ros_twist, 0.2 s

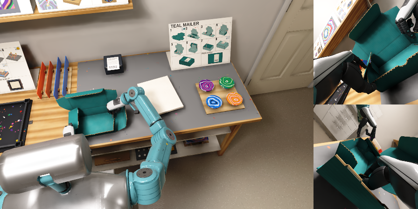R 593 -103 849, 17 22 -96, -6 97 22, 0, tips 14 42 123, 17 52 125, 6 45 63. L 477 98 882, 50 11 -86, -84 -18 -52, 37, tips 15 -12 124, 15 -83 125, 6 -44 74. Base. Camera -116 -246 1887, 57 -9 -82, -16 -99 0

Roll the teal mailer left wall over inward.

right_twist: {linear: {x: 0.000, y: 0.000, z: 0.000}, angular: {x: 0.00, y: 0.00, z: 0.00}}
right_gripper: {position: 0.000}
right_thumb: {thumb_x: 0.000, thumb_y: 0.000, thumb_z: 0.000}
right_index: {index_x: 0.000, index_y: 0.000, index_z: 0.000}
right_middle: {middle_x: 0.000, middle_y: 0.000, middle_z: 0.000}
left_twist: {linear: {x: 0.026, y: -0.006, z: 0.001}, angular: {x: 0.10, y: -0.43, z: 0.03}}
left_gripper: {position: 0.033}
left_thumb: {thumb_x: 0.000, thumb_y: -0.002, thumb_z: 0.000}
left_index: {index_x: 0.004, index_y: -0.002, index_z: 0.000}
left_middle: {middle_x: 0.000, middle_y: 0.000, middle_z: 0.000}
cmd_vel: {linear: {x: 0.000, y: 0.000}, angular: {z: 0.00}}
